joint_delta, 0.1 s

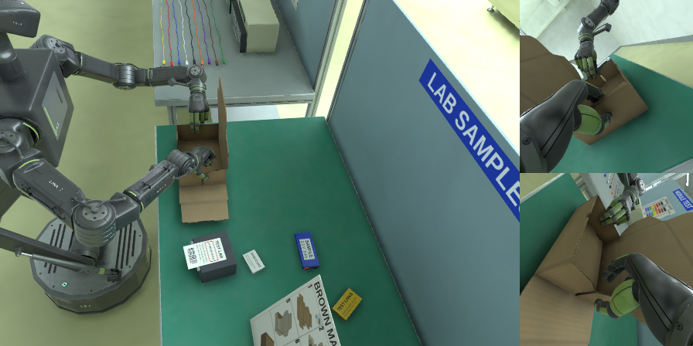R joints 85 45 -96 99 89 -32 -40, 547 -94 93, 44 5 -90, 10 99 10, 40, tips 15 19 124, 24 74 125, 7 74 125, -10 40 67, -21 39 60. L joints 40 30 -23 69 103 -87 -77, 510 152 51, -1 -49 -87, 0 87 -49, 3, tips 15 -47 121, 23 -65 124, 6 -64 125, -10 -43 56, -22 -41 51. Torso joints 379. Base. Camera 531 -945 1117, 15 62 -77, 99 -12 10

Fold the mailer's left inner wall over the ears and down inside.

R523478508484537459591493t501508499i499496500m500497500r500501498l500500499 L499500501500502500498497t502473484i498519493m500519490r500501500l501501501 B500500500
